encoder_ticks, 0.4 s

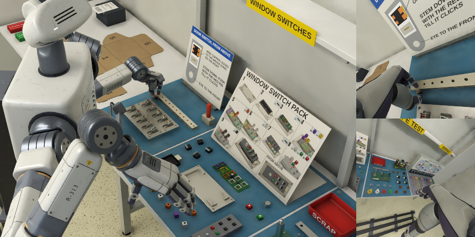R joints 16 88 38 124 98 -105 34, 350 -394 545, 0 0 -100, 100 0 0, 96, tips 15 -12 123, 21 106 124, 4 106 125, -13 107 122, -28 104 102. L joints -25 20 50 97 16 -56 25, 246 673 29, 3 5 -100, -46 -89 -6, 9, tips 15 -30 125, 15 -64 126, 7 -43 74, -9 -41 66, -21 -39 59. Torso joints 829. Base. Camera 423 -1174 1392, -4 78 -63, 100 5 0
2229,3045,2484,3460,3163,848,2435,96,15,-12,123,21,106,124,4,106,125,-13,107,122,-28,104,102,1766,2271,2612,3146,2227,1414,2328,9,15,-30,125,15,-64,126,7,-43,74,-9,-41,66,-21,-39,59,829,0,0,2048

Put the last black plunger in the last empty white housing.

2229,3044,2484,3461,3163,848,2435,96,15,-12,123,21,106,124,4,106,125,-13,107,122,-28,104,102,1766,2270,2612,3147,2226,1415,2328,0,15,-36,125,16,-57,126,7,-43,74,-10,-41,65,-22,-39,59,829,0,0,2048
